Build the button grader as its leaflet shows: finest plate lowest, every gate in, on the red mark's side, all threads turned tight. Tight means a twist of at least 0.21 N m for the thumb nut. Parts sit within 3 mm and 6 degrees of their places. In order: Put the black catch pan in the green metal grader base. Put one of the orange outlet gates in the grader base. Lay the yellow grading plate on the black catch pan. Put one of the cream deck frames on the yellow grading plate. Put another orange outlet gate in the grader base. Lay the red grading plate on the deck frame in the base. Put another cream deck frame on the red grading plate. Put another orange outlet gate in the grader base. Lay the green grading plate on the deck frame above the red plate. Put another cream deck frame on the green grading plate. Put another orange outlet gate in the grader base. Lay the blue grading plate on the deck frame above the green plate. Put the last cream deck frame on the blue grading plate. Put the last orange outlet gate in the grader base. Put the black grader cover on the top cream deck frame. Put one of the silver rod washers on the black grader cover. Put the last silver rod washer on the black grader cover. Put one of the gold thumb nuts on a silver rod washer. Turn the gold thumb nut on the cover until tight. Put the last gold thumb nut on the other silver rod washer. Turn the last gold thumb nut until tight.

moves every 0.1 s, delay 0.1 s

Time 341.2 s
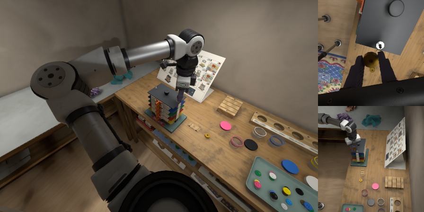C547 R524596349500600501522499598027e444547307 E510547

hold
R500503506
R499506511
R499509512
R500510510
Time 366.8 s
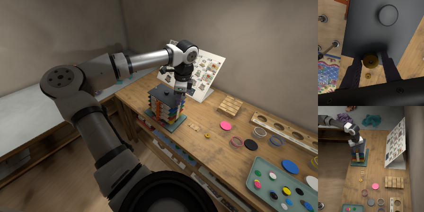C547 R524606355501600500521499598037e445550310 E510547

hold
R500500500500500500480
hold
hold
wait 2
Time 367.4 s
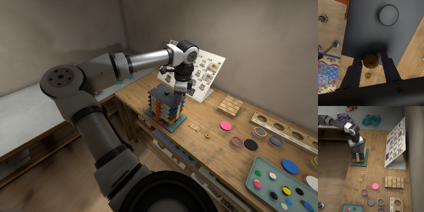C547 R524606355501600500522499598027e445550310 E510547

hold
R500500500500513500500
R500500500500536500500
R500500500500553500500
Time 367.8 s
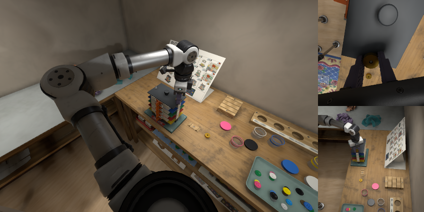C547 R524606355501600500534499594027e445552310 E510547

R500500500500558500500e499520507
R500500500500559500500
R500500500500559500500
R500500500500559500500
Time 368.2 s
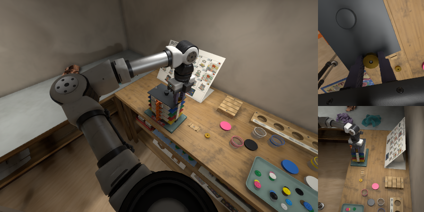C547 R524606355501600500588499547027e444558312 E510547

R500500500500559500500
R500500500500559500500e500501500
R500500500500559500500
R500500500500560500500
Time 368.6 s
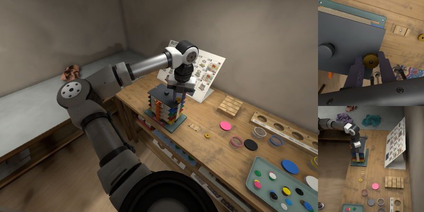C547 R524606355501600500589499455027e445562314 E510547

R500500500500560500500e500497499
R500500500500559500500
R500500500500559500500
R500500500500559500500e501497500
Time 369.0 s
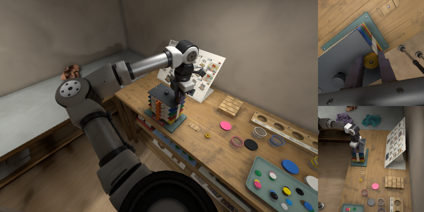C547 R524606355501600500524500403027e444563314 E510547

R500500500500559500500e499494498
R500500500500559500500
R500500500500560500500e500499500
R500500500500560500500e500495499
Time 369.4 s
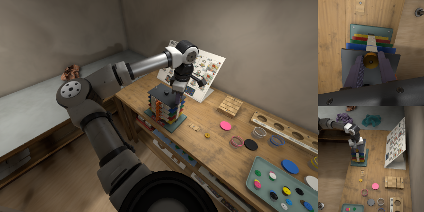C547 R524606355501600500442501418027e445562314 E510547

R500501500500559500500
R500501500500559500500e500501500
R500501500500559500500e500497499
R500501500500547500510
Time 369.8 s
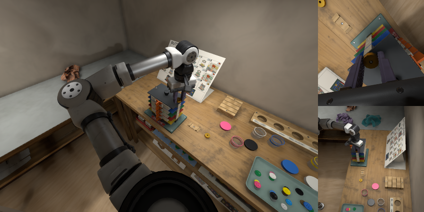C547 R524606355501600500400501490027e445562314 E510547

R500501500500524500500
hold
hold
R500500500
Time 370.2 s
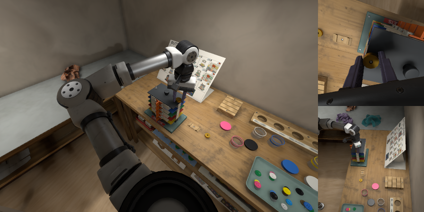C547 R524606355501600500402501522036e445563314 E510547

hold
R500499500500487500500
R500500500500464500500
R500500501500448500500
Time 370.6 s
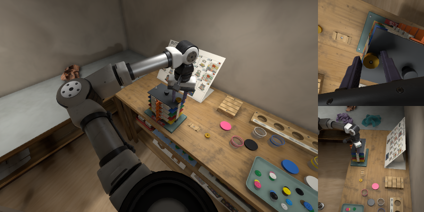C547 R524606355501600500400501509037e445562314 E510547

R500500500500442500500
R500500500500441500500
R500500500501441500500e501479493
R500500500500440500500
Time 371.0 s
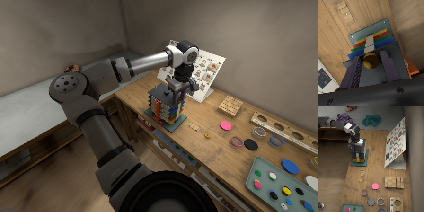C547 R524606355501600500434501425037e445554311 E510547

R499499500500440500500
R500500500500441500500e500494498
R500500500500441500500e499499499
R500500500500441499500e499502500
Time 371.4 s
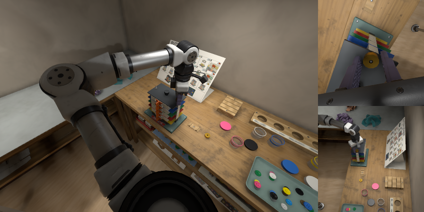C547 R524606355501600500514500401037e446550310 E510547

R500500500501441500500e499501499
R500500500500441500500e500498499
R500500500500441500500e500502501
R500499501500441500500
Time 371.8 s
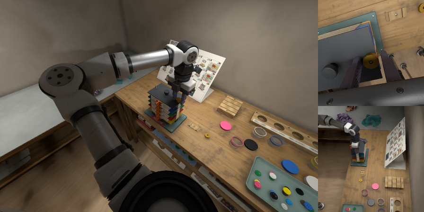C547 R524606355501600500584499446037e445550310 E510547

R500500500500441500500e500503501
R500500500500441500500e500501500
R500501500500441500500e500500500
R500500500500441500500e500499500
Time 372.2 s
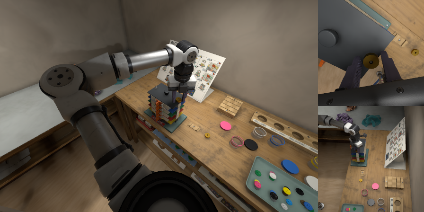C547 R524606355501600500596499528037e445549309 E510547

R500500500500441500500e501497499
R500500500500440500500e500502501
R500500500500440500500e501498500
R500500500500454500500
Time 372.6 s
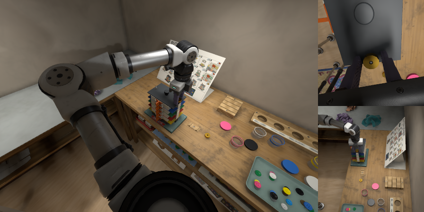C547 R524606355501600500541499591037e445549309 E510547

R500500500500477500500
R500500500500493500500
R500500500
hold
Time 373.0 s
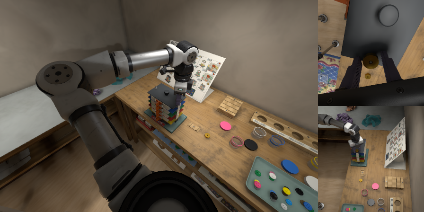C547 R524606355501600500521499598037e446547309 E510547

R500500500500501500480
R500500500
hold
hold
hold
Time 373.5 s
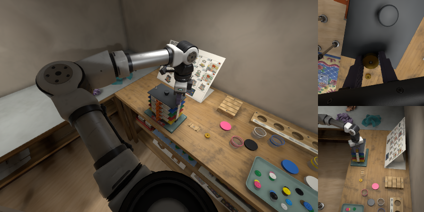C547 R524606355501600500522500598027e446547309 E510547

hold
R500500500500513500500
R500500500500535500500
R500500500500552500500e498518506
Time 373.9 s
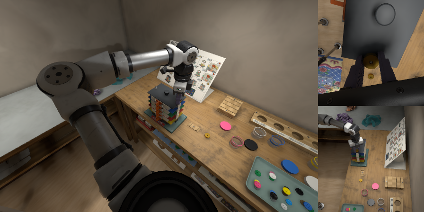C547 R524606355501600500543499590027e445549309 E510547

R500500500500558500500
R500500500500559500500
R500500500500560500500
R500500500500560500500e499519506
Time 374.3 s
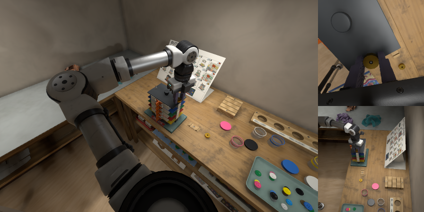C547 R524606355501600500596499527027e445556312 E510547

R500500500500559500500
R500500500500559500500
R500500500500560500500e500504501
R500500500500560500500e500498499
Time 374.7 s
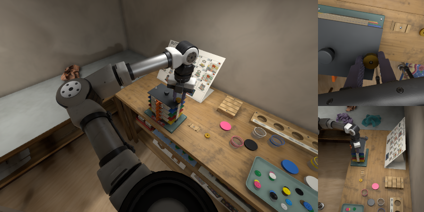C547 R524606355501600500584499445027e445562314 E510547

R500500500500559500500
R500500500500551500500
R500500500500536500500e499501500
R500500500500525500500e499490497
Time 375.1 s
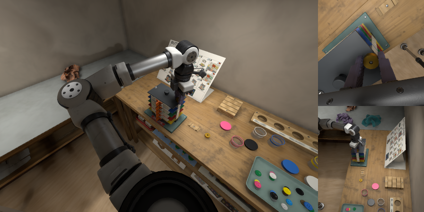C547 R524606355501600500528500404027e445563314 E510547

R499500500500521500500
R499500500500520500500
R499500500500520500500
R500500500500520500500
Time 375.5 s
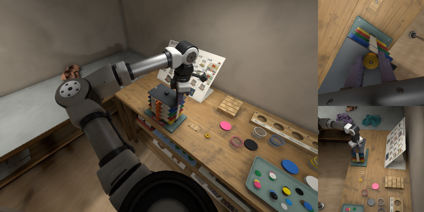C547 R524606355502600500499500400027e444562313 E510547

R500500500500520501500
R500500500500520501500
R500500500500520500500
R500500500500520500500e500500500
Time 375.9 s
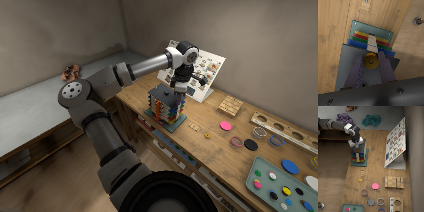C547 R524606355501600500471501404027e445564314 E510547

R500500500500520500500e499491497
R500500500500520500500e499488496
R500500500500520500500
R500500500500499500500
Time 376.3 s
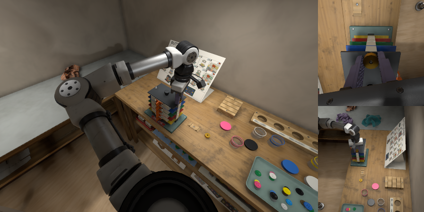C547 R524606355501600500445501416027e444561313 E510547

hold
hold
hold
hold
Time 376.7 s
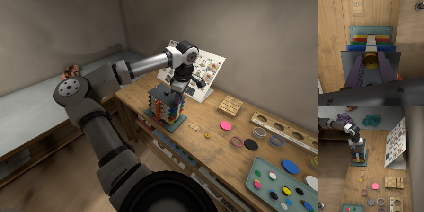C547 R524606355501600500452501412027e444560313 E510547

hold
hold
R500500500500501500500
R500500500500509500500
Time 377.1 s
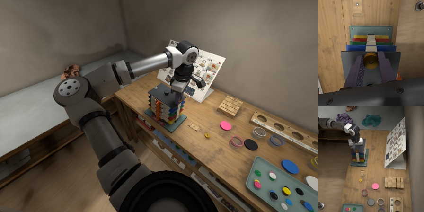C547 R524606355501600500452501412027e444560313 E510547

R500500500500519500500
R500500500500524500500
R500500500500525500500
R500500500500525500500
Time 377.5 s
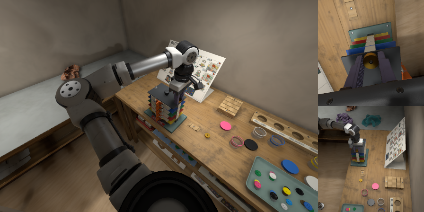C547 R524606355501600500431501427027e444562313 E510547

R500500500500524500500e500499500
R500500500500524500500e501490498
R500500500500523500500
R500500500500515500500
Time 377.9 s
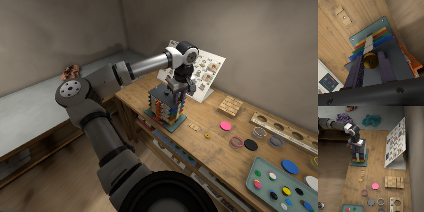C547 R524606355501600500409501459027e444561313 E510547

hold
hold
hold
hold
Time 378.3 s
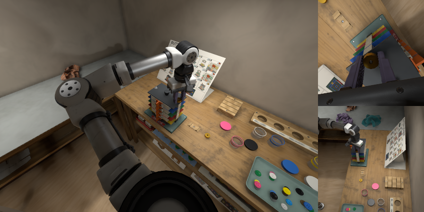C547 R524606355501600500407501463027e444561313 E510547

R500500500500510500500
R500500500500520500500
R500500500500525500500
R500500500500523500500
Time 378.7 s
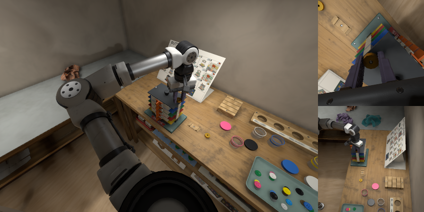C547 R524606355501600500401501484027e444563314 E510547

R500500500500515500500
hold
hold
hold
